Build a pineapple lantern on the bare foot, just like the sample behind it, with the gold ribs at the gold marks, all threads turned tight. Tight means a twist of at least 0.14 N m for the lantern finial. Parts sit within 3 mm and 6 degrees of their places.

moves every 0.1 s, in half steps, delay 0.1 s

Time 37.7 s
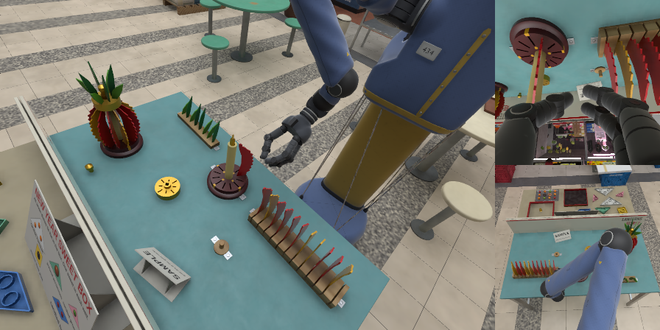C549 R536651388441564451557490418012t500482677i515517678m485517678e516513465

R530494465492474495500e448554657
R528494467492474495500e458558646
R527496461492472495500e467556635
R525498456491470495500e473562620
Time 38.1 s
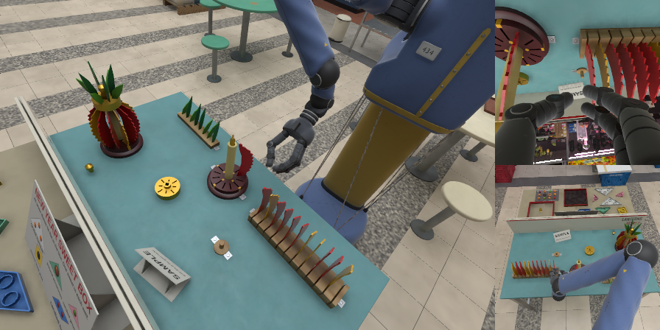C549 R541651381452563439569485430012t500482677i515517678m485517678e509521487

R525498455491468493500e481558597
R515508459492474495500e481562580
R497526470e483580559
R488528483496494498500e489570543
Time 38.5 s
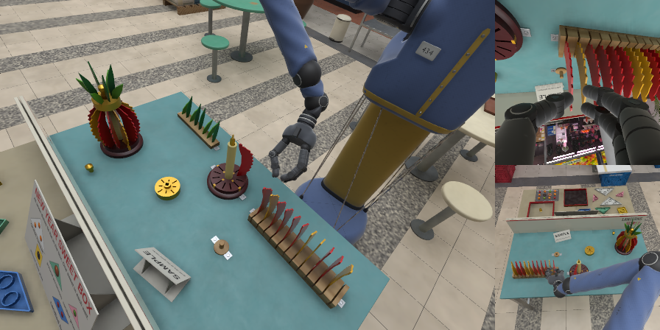C549 R544653372465562429580481444012t500482677i515517678m485517678e506532498

R493516493e494544532
R498502500e498520522
hold
R504498500
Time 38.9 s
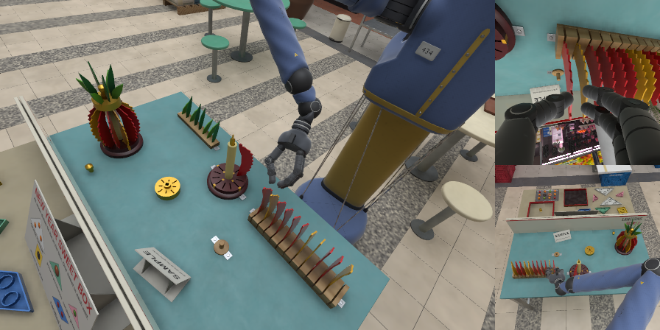C549 R543657370467561428581480445012t500482677i515517678m485517678e505537501

hold
hold
hold
R491508491e496528516
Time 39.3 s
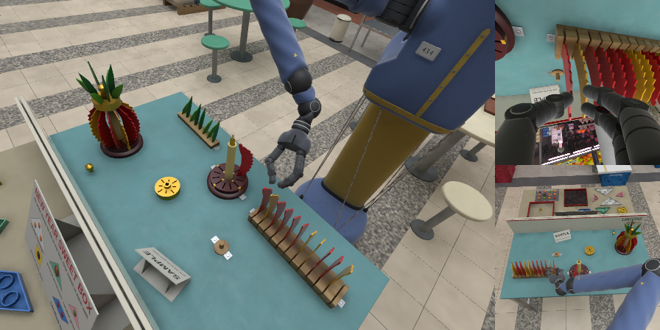C549 R543657370467561428581479445012t500482677i515517678m485517678e505537502

R480518484e496552522
R480520484e496548522
R483516488e498540520
R489510487e498532516
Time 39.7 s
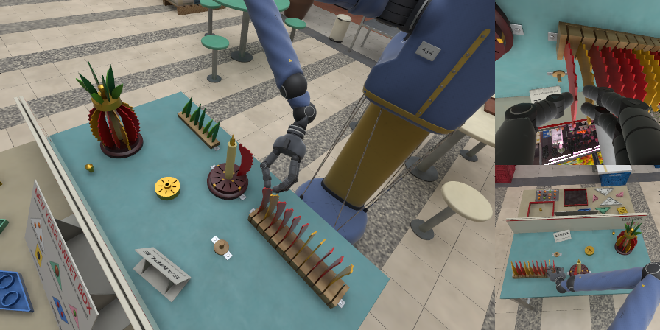C549 R538661367467561428581479445012t500482677i515517678m485517678e504546505

R491512489e499530512
Re499518510
hold
R502496500
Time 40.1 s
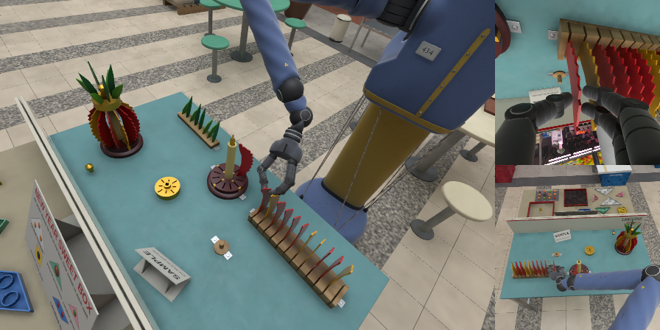C549 R537663366467561428581479445012t500482677i515517678m485517678e504550506

hold
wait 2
Rt500505500i500496500m500495500
hold
Rt500505500m500495500
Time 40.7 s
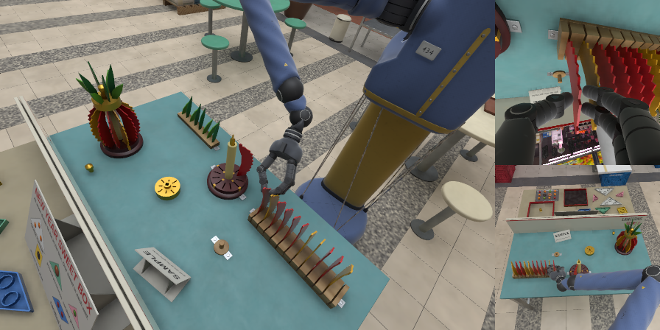C549 R537663366467561428581479445009t500484677i515515678m485515678e504550506

Rt500505500i500496500m500495500
Rt500501500i500496500m500498500
Rm500500499
Rt500504498i500499499m500497498
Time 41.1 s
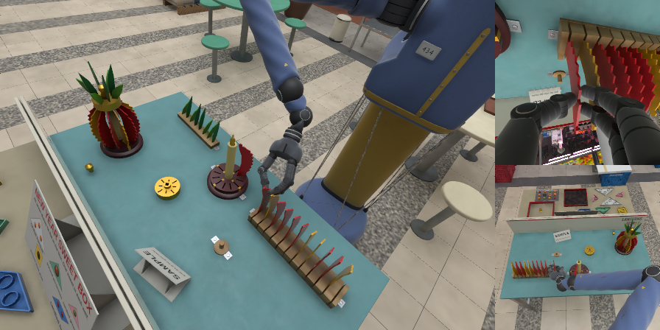C549 R537663366467561428581479445003t500487677i515512678m485512679e504550506

Rt500509496i500497498m500494497
Rt500513495i500494497m500490497
Rt500512495i500492497
R504492498504506504500
R508486497509514509500m500490496
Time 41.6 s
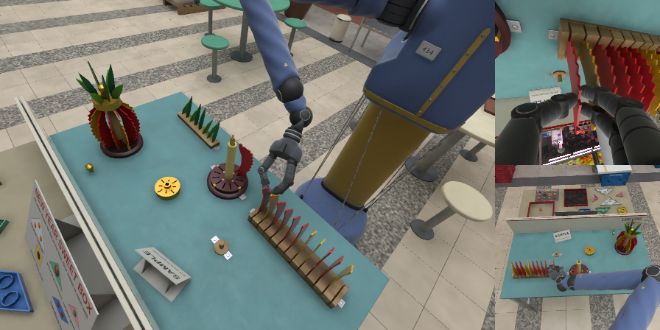C549 R537663366467561428581479445000t500489676i515511677m485511678e504550506

R511480495513518511500e507450402
R511472495515520512500e516428371
R507462495513520511500e527416362
R502450504511522509500e532424375
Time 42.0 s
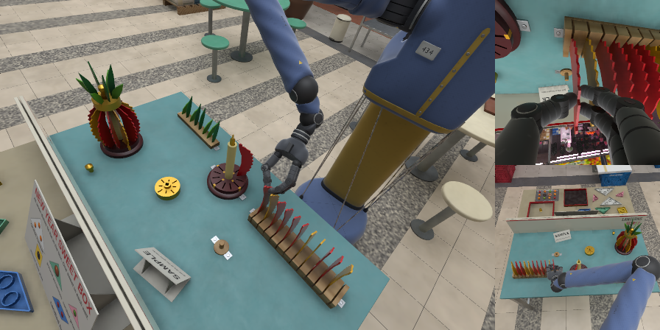C549 R538659365454564438575490434000t500489676i515511677m485511678e507537481

R494440515506526505500e534430395
R489448523504532502500e540434394
R489468527504536502500e545450382
R489482527504538502500e547468383
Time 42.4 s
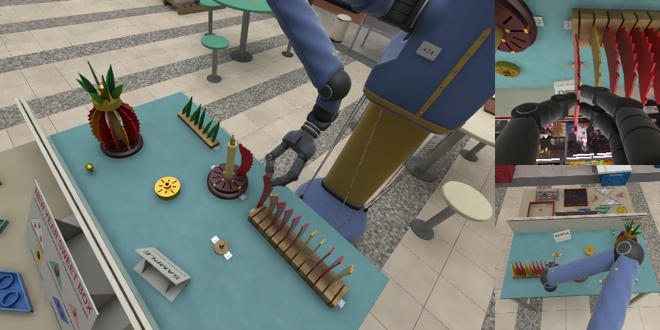C549 R536650368444564447564493424000t500489676i515511677m485510678e512526467

R489486527502538502500e548474395
R489484529502540502500e553466399
R486484533502544502500e570440393
R486482537502546502500e584424393
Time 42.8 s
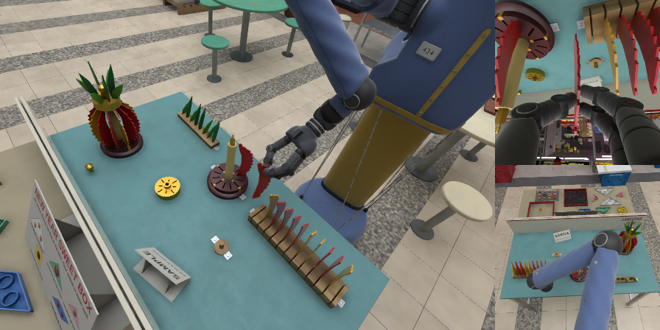C549 R533646376432565466539493408000t500489676i515511677m485510678e525515441

R484478538502550502500e583426409
R481478546502560500500e588426417
R473478557502570500500e599422421
R468496551502560500500e569458443
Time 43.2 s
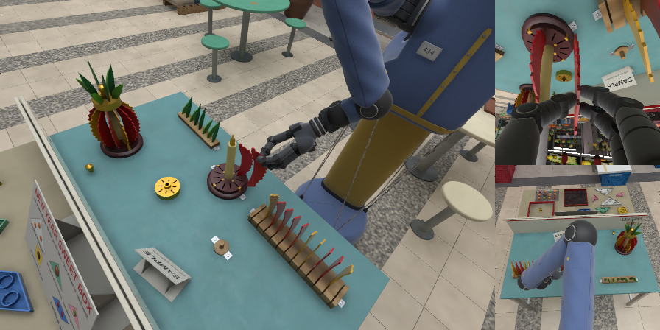C549 R528643385424564493502492400000t500489676i515511677m485510678e544498423

R468524539502544500500e517512472
R471548527502524500500e483548488
R476550515e474558495
R489532507
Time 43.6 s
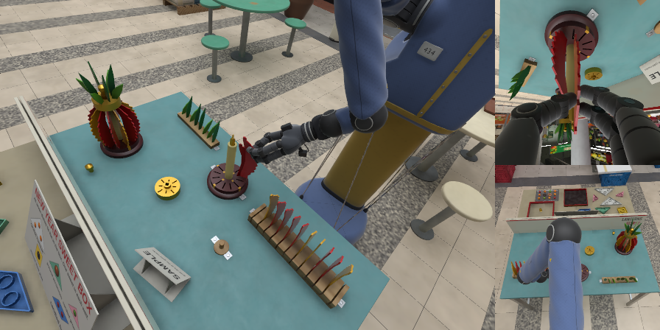C549 R521649393425564514476492403000t500489676i515511677m485510678e545504419

hold
R508496501500500500500
hold
R502498500
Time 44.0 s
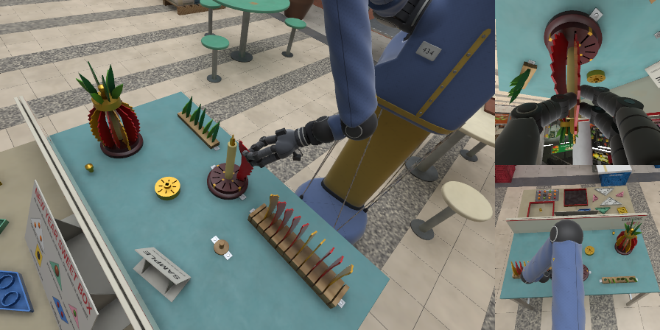C549 R520652394425564514476493403000t500489676i515511677m485510678e544505419

hold
hold
hold
R504500500500496500500
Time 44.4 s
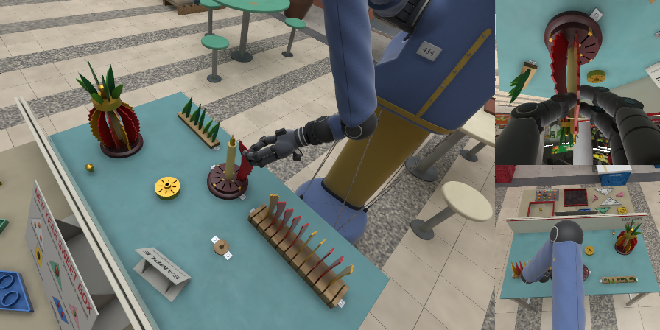C549 R520652394425564514475493403000t500489676i515511677m485510678e544505419

R504502502500494500500
R502502502e487514509
R502502500
R502502500m500492497
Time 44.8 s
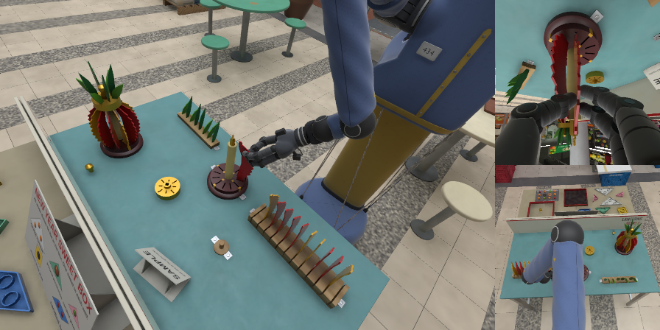C549 R520653394424564512478493403000t500489676i515511677m485510678e543507420

R502500500
R504500500
R504502500
R502502500
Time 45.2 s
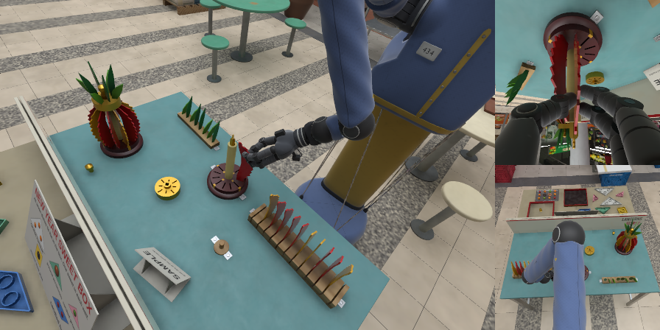C549 R520654394424564512478493403000t500489676i515511677m485510678e543507420

R502502500
hold
hold
hold
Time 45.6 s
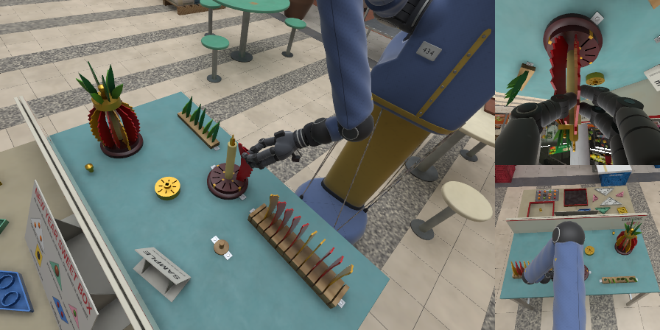C549 R519655394424564512478493403000t500489676i515511677m485510678e542508420

R504504500
R504510498500498502500
R506514499
R506512499502500502500e495526493
R504510500
